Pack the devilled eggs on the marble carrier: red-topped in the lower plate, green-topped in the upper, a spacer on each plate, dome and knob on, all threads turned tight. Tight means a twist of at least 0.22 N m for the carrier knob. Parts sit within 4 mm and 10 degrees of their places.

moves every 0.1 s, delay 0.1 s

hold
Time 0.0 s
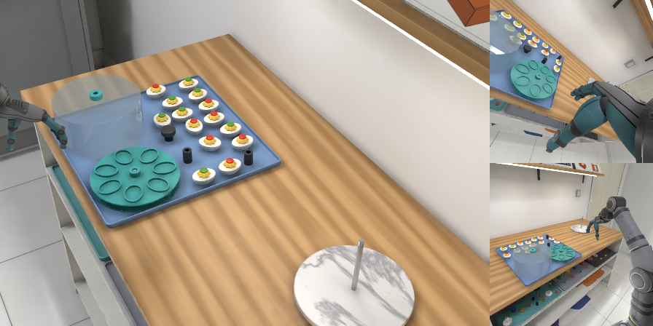C539 R399697505500600500599500515081t513490603i520589604m505590605e317703489

hold
Ri501500500
Rm501500500
Ri502500500m502500500
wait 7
Re496496499
Re493493499
R501500499e491490498
Re490488498
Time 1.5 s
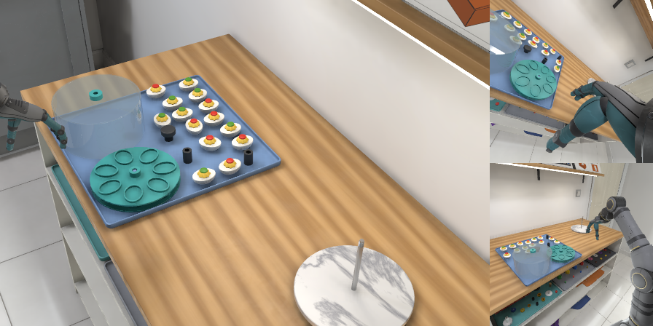C539 R399697505500600500599500515081t513490603i520589604m505590605e316702488

Re489486498
Re488485498
Re487484497
Re487482497
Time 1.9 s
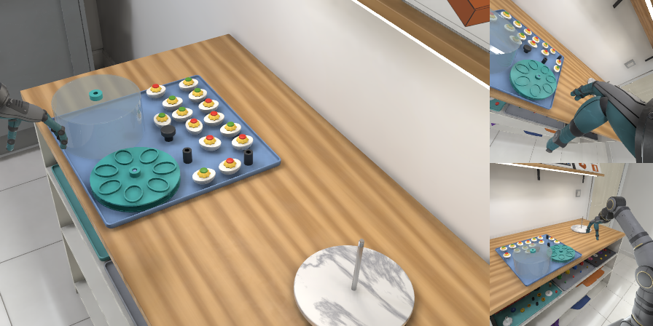C539 R399697505500600500599500515081t513490603i520589604m505590605e312697488

R500501499e487480497
Re486479497
Re487478497
Re487476497
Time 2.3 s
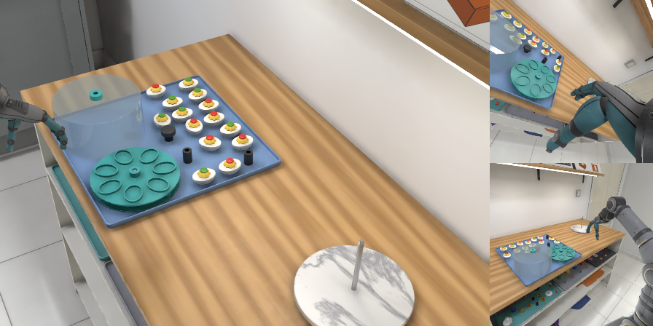C539 R399697505500600500599500515081t513490603i520589604m505590605e308691487

R501500500e488475498
Re488474498
Re489474498
Re490474498
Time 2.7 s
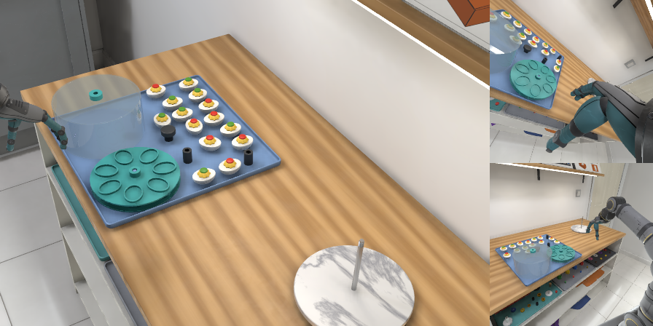C539 R399697505500600500599500515081t513490603i520589604m505590605e304683486

Re491474498
Re491474498
Re492474498
Re493474498
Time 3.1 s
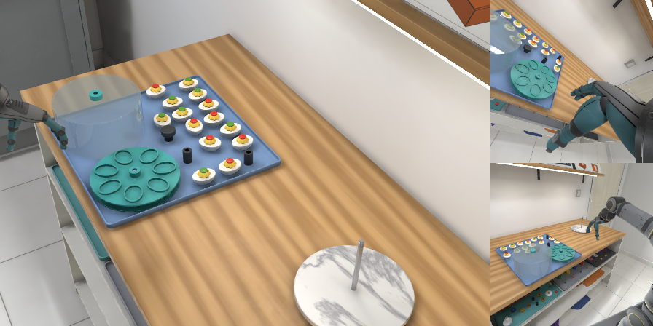C539 R399697505500600500599500515081t513490603i520589604m505590605e300674485

Re494474499
Re495474499
Re495474499
Re496474499
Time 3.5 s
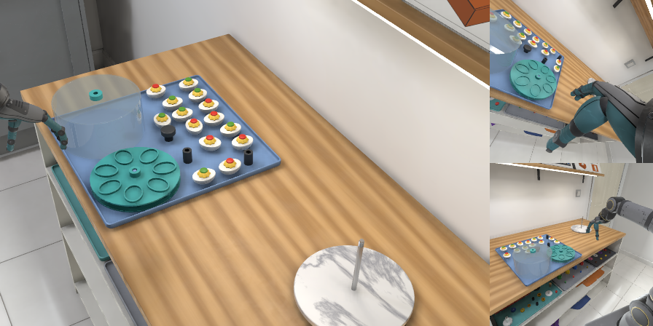C539 R399697505500600500599500515081t513490603i520589604m505590605e298665485

Re497474499
Re498474500
Re498474500
Re499474500
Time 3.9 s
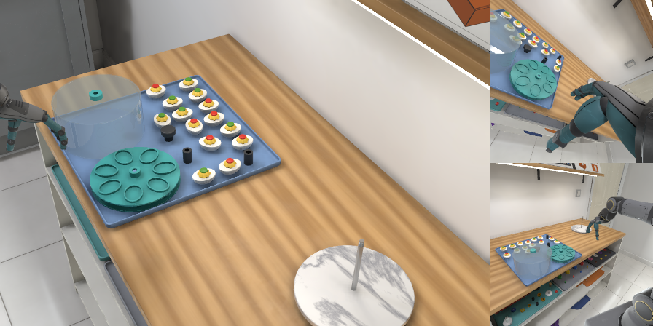C539 R399697505500600500599500515081t513490603i520589604m505590605e297656484

Re500474500
Re500474500
Re501474500
Re502474500
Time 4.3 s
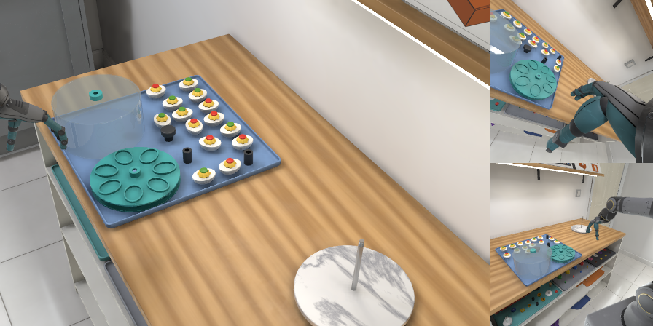C539 R399697505500600500599500515081t513490603i520589604m505590605e297647485

Re503474500
Re503474501
Re504474501
Re504476501
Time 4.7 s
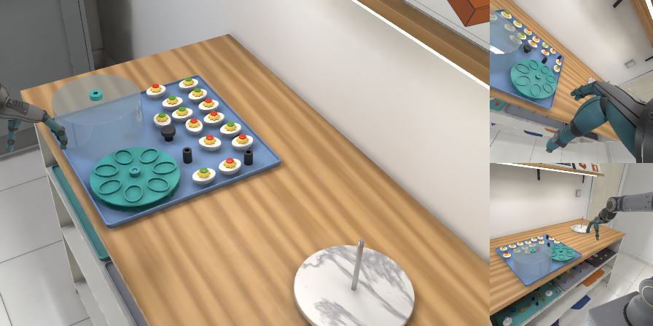C539 R399697505500600500599500515081t513490603i520589604m505590605e298638485

Re504479501
R500499499e504483501
Re503485501
Re503487501
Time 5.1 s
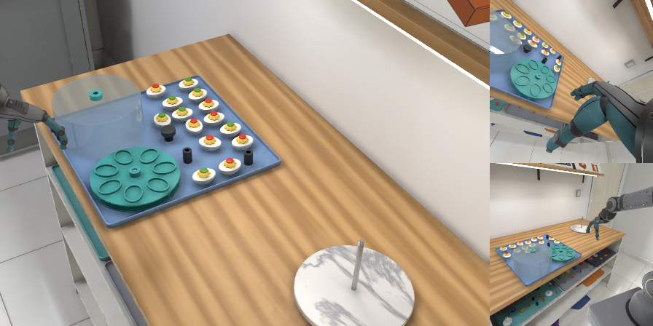C539 R399697505500600500599500515081t513490603i520589604m505590605e299631485

R501499500
Re503492500
hold
hold
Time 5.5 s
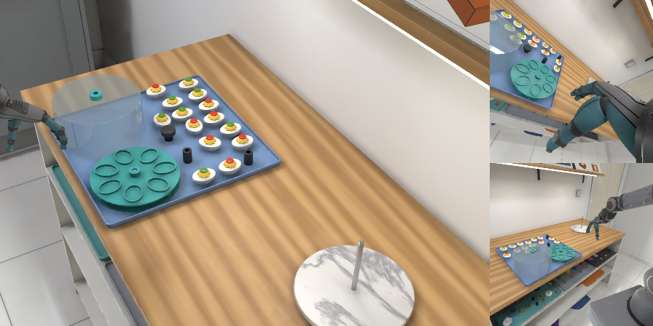C539 R399697505500600500599500515081t513490603i520589604m505590605e300627485

hold
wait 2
R503499501502502501500
R509500503504507502500
R517501505507513504500
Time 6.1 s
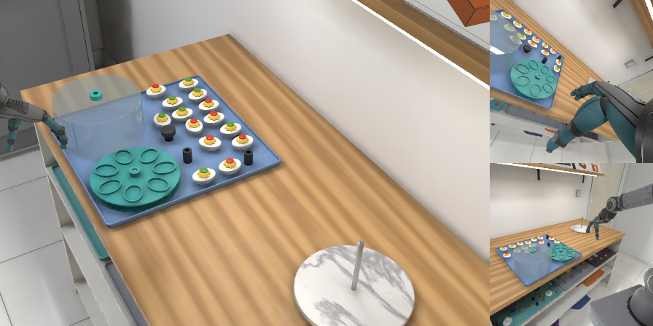C539 R399697505500600500599500514081t513490603i520589604m505590605e301626485

R525503507509520505500
R532504509511526506500
R538505512511532505500e540503515
R542506513510535502500e540506523
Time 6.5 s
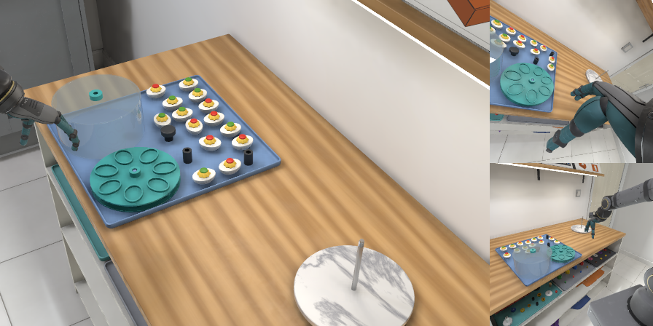C539 R406698508495599510600505494081t513490603i520589604m505590605e309627487

R543505515507536499500e537510530
R543502516505536495500e532514534
R539499517503533492500e527516534
R534496517502528490500e520515532
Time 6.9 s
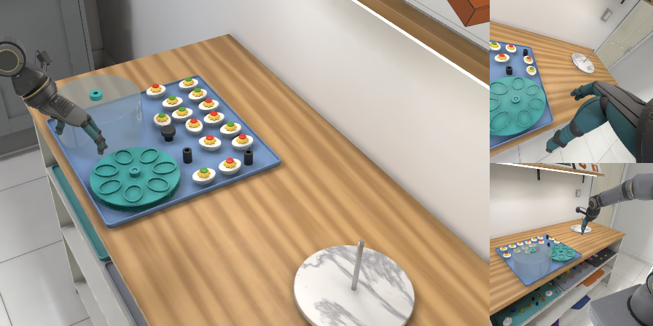C539 R421700513500598521589509455081t513490603i520589604m505590605e322630496

R527494516501522489500
R519494512501515491500
R511496507501509494500
R505498503
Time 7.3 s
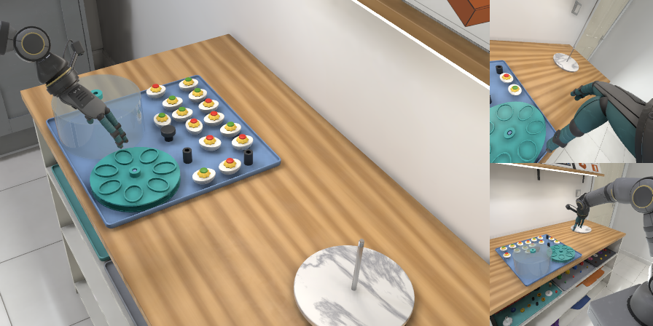C539 R431698519517596521573502432081t513490603i520589604m505590605e328634505

hold
hold
hold
hold
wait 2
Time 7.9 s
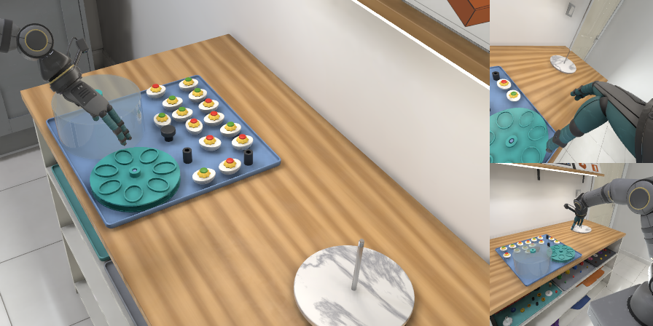C539 R432698520520596521571500430081t513490603i520589604m505590605e329635507

R500499498
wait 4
R502504506t500505501i500492501m500494500
R504510513t500511501i500486501m500489500
R505520520t500512501i500487500m500488500
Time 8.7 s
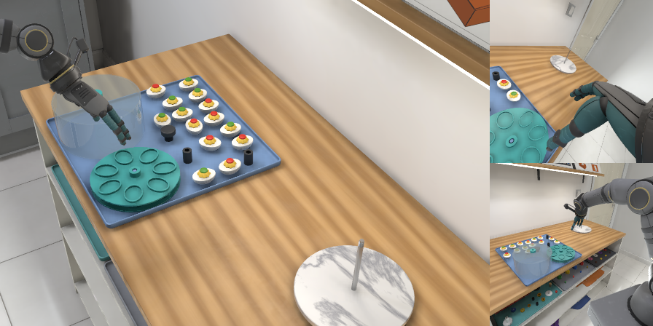C539 R433698521520596521571500430080t513493604i520583605m505586605e329635507

R506529524t500512500i500489500m500488500
R506538527500500499500t500511500i500488500m500488500
R506545528t500512500i500495500m500488500
R506549527t500505500i500495500m500495500
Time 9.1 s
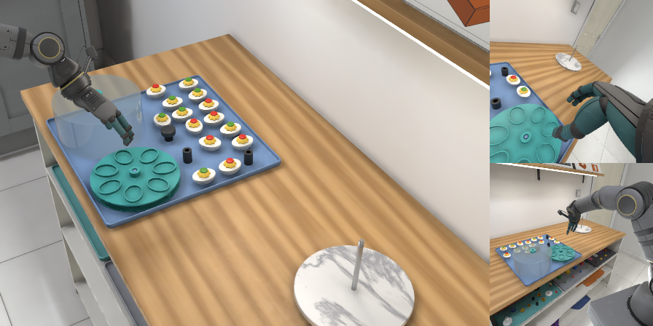C539 R434709529521596521571500429049t513508605i520567605m505570605e332640512

R506551525t500504500i500497500m500495500
R505549522t500503500
R504545518t500509499i500496500m500495499
R503538512t500501500i500499500m500499500
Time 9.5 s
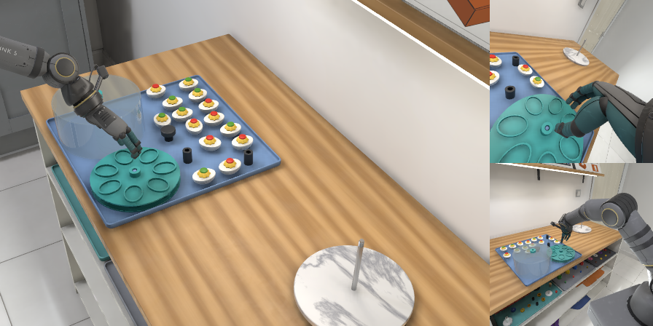C539 R436726538521596520571500429038t513514605i520564605m505564605e338649521

R502530507t500499500
R501518504t500498500
hold
hold
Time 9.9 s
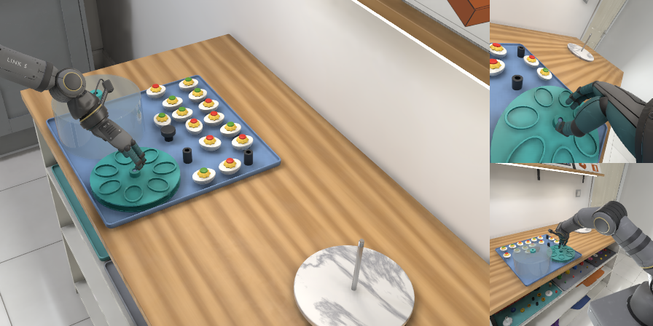C539 R437735540521596521571500429035t513515604i520563605m505563605e340655525

hold
hold
R500504498
R500510498
R500514498
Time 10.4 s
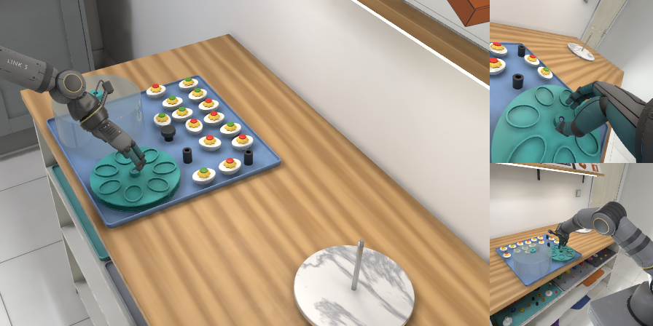C539 R437736540521596521571500429035t513515604i520563605m505563605e341656525

R500516498
R500515498
R500513499
R500508499
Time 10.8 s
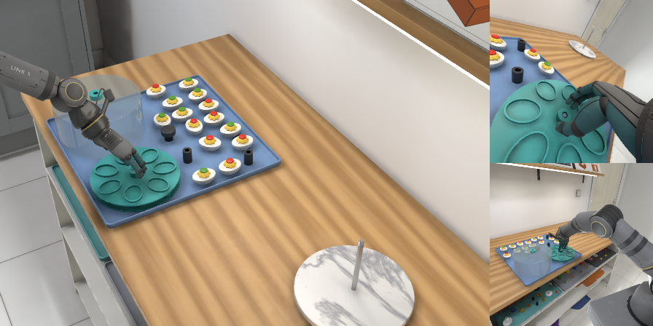C539 R437742540521596521571500430035t513515604i520563605m505563605e341658527

R500504499
hold
R500500499
hold
Rm500501500
Rt500505500i500495500m500495500
hold
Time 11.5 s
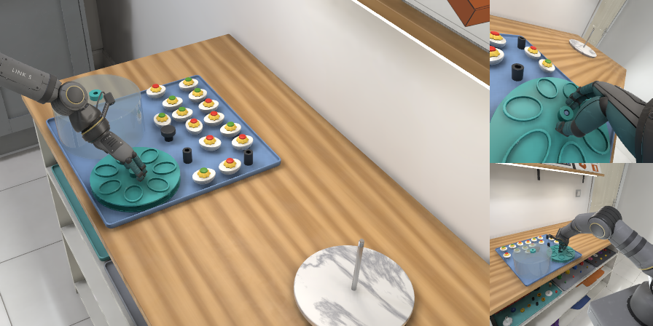C539 R437743540521596521571500429035t513515604i520563605m505563605e342659527

Ri500495500m500495500
Rt500504500i500494500m500495500
Ri500495500m500495500
Rt500504500i500494500m500495500
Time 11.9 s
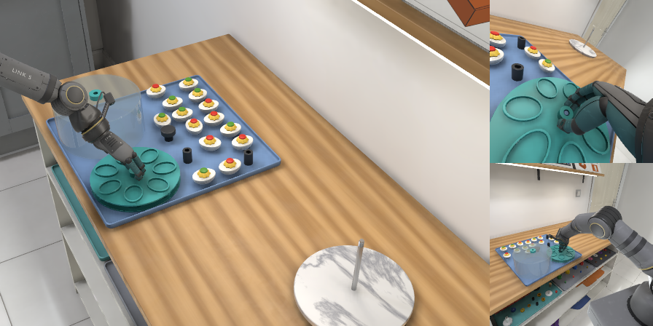C539 R437743540521596521571500429023t513521604i520556606m505557605e342659527

Rt500501500i500499500m500495500
Rt500503499i500497499m500498499
Rt501512497i499494498m500496498
Rt502519494i498490496m499493496
R500496499t501514496i499492498m500495498
R500490499
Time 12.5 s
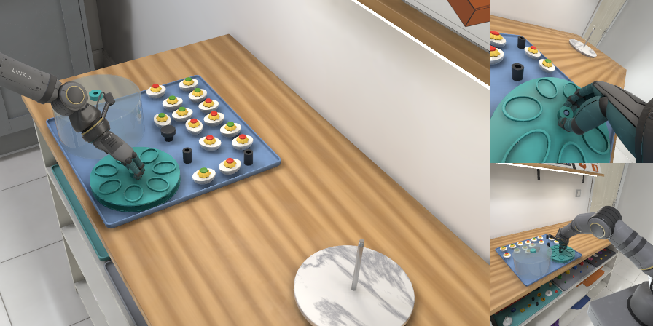C539 R437743540521596521571500429018t513523604i520554605m505554605e342659527

R500480497
R501469494
R502461483500501501500
R504457468500502501500t502515496i498491497m499493497
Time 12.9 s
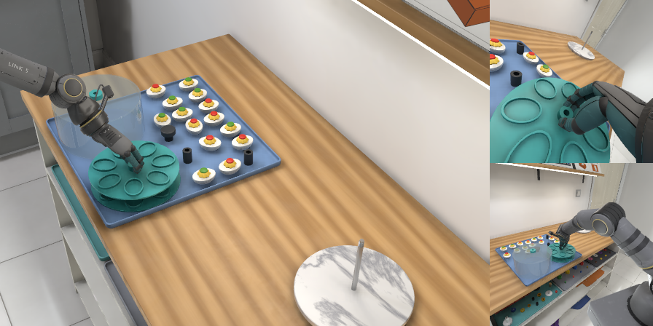C539 R437736539521596521571500429018t512523604i521554606m506554605e341656526

R505459453t503517495i498490497m499492497
R506463443500502500500t503519494i498489496m499491496
R506467438500502500500
R507471435500503500500
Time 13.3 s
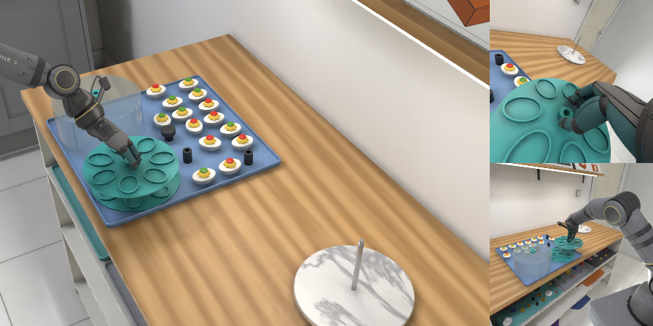C539 R439723524521596520569500428018t512523604i520554605m505553605e339647517

R507474434
R507477433500502500500
R507479432500502500500
R507480432500503500500
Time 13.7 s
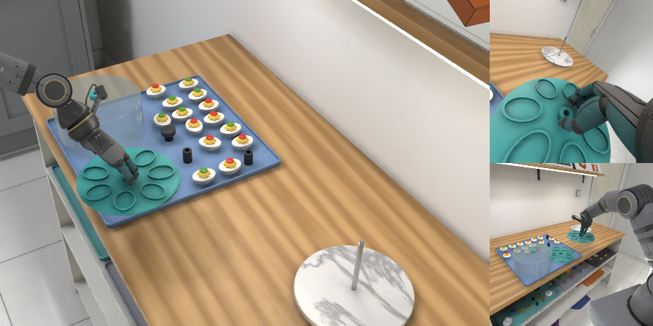C539 R441715502521596520567500426018t512523604i520553605m505553605e339641507

R507482432
R507483432500502500500
R507484432500502500500
R507485431500502500500
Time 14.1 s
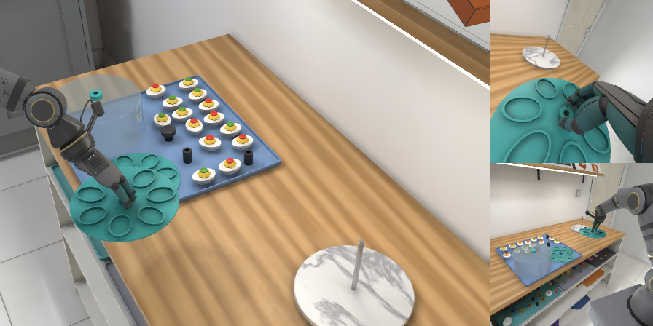C539 R444709479522596519565500424018t512523604i520553605m505553605e340639497

R507486430500502500500
R507488430500503500500
R507489430
R508491431500503499500
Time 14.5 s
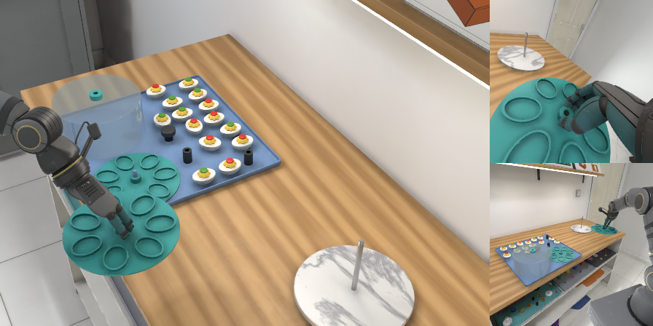C539 R446705455522596519563501423018t512523604i520553605m505553605e343640486

R508492431
R507494430500502499500
R507498432500502500500
R506502435499503500500
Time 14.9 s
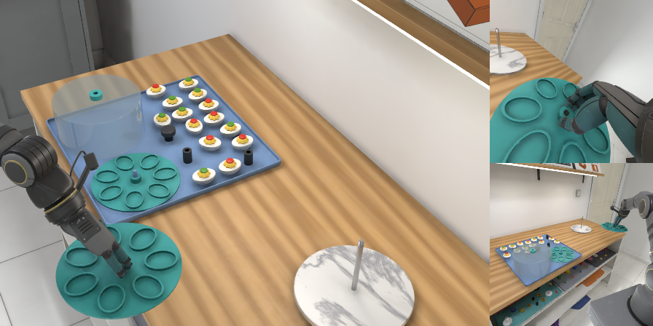C539 R449702432523596519561501421018t512523604i520553605m505553605e348646475

R505507445
R504513458500502499500
R503513474
R501509487500501499500
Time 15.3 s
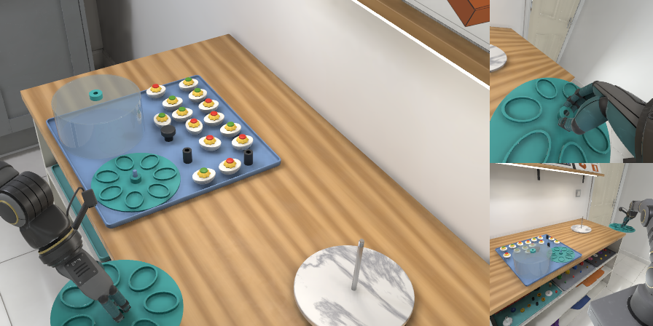C539 R451705414523596518559501420018t512523604i520553605m505553605e353657464

hold
hold
hold
hold
hold
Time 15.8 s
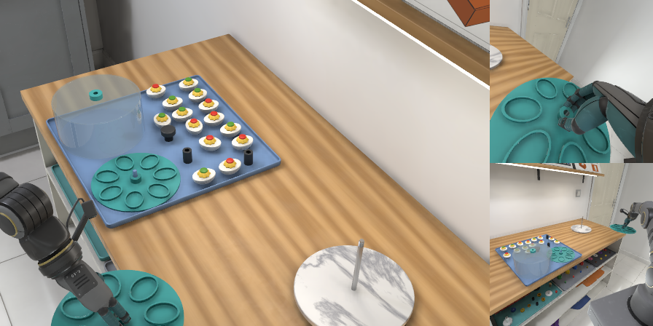C539 R451707412524596517559500419018t512523604i520553605m505553605e354659462

hold
R500499501
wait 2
B502499501
B508495506
B518490512
R502500499500500501500t504519494m500492497 B527484518
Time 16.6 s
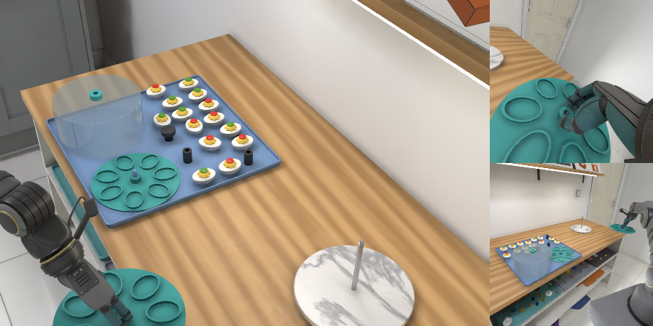C539 R452706413524596518559500420018t512523604i520553605m505553605e356659462

B535480523
B542476528
B549473533
B554470536
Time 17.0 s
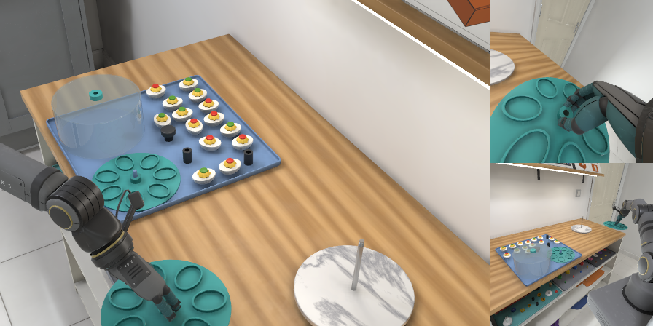C539 R473706418522596519565500424018t513523604i520553605m505553605e373659461

B557468538
B559468539
B559468540
B557469539
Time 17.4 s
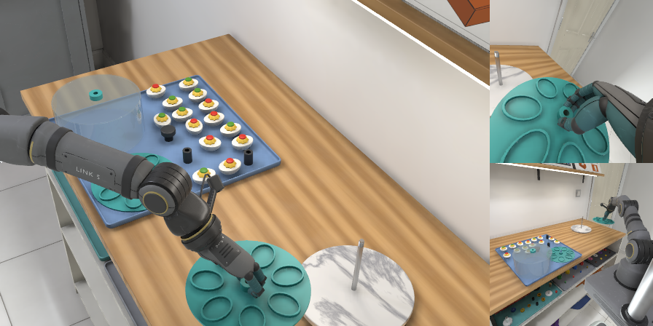C539 R506707430519596521573501432018t513523604i520553605m505553605e401659461

B554470536
B550472533
R499499501 B543475529
B536480524
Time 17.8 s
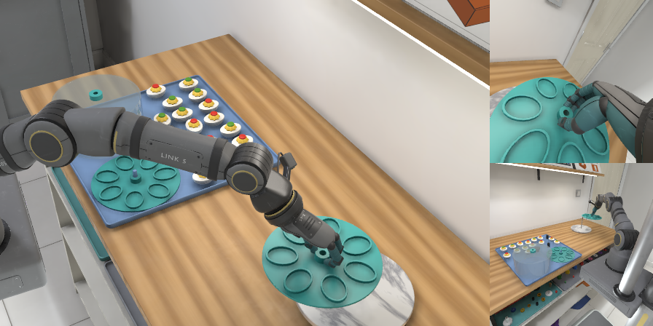C539 R536707446517596523580501440018t513523604i520553605m505553605e428659465

B528484519
B519489513
B510494507
hold
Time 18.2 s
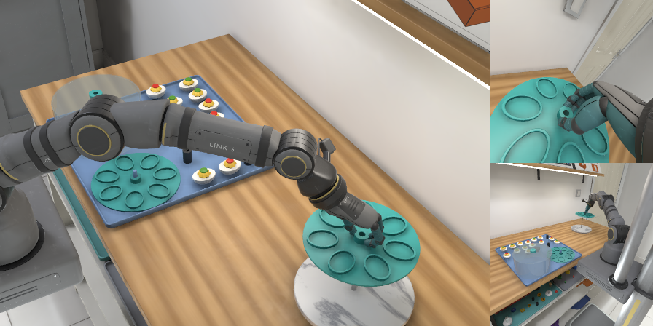C539 R552707456515596524584501445018t513523604i520553605m505553605e443659468

hold
hold
R500499500
hold
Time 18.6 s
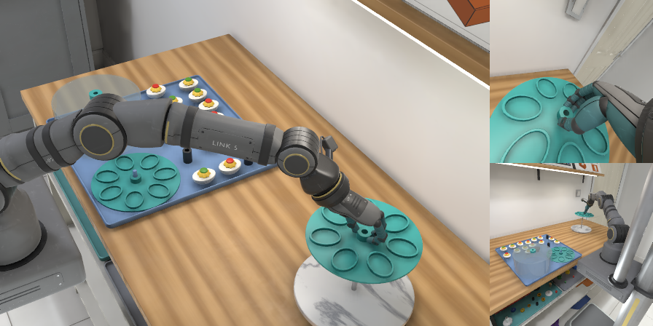C539 R552707457515596524584500445018t513523604i520553605m505553605e444659469

hold
R500503507499499499500
R500507513499497498500
R500507513
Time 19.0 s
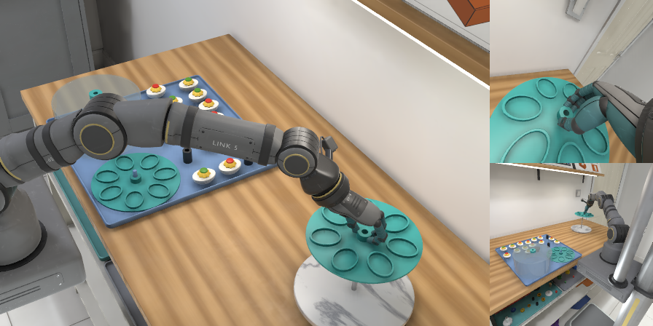C539 R552708457516596524584500446018t513523604i520553605m505553605e444659469

R500504508
hold
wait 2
R500500500499500500500
R500502500
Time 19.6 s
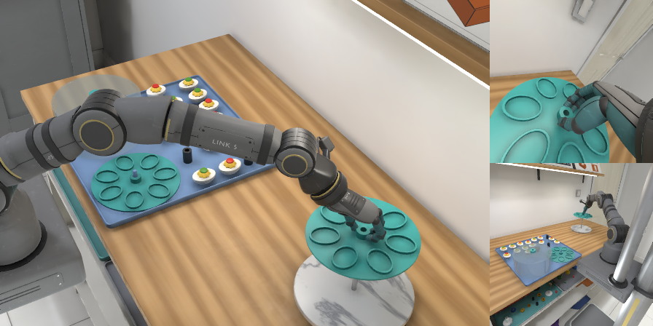C539 R552709460516596524585499448018t513523604i520553605m505553605e443658470

R500504500
R500505500
R500506500
R500506500
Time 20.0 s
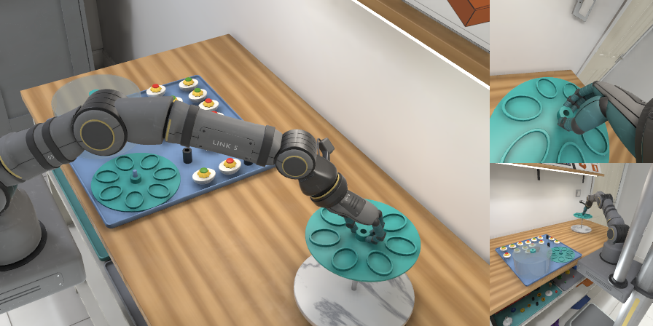C539 R552710460516596523585498448018t513523604i520553605m505553605e443659471

R500506500
R500506500t502519494m500493497
R500506500
R500506500
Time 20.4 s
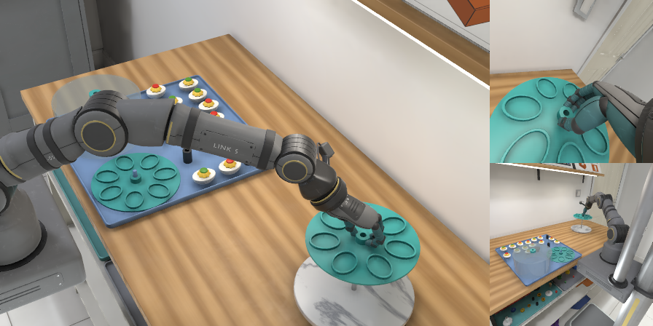C539 R553713460516596523585498448018t513523604i520553605m505553605e444659471

R500504500
hold
hold
hold
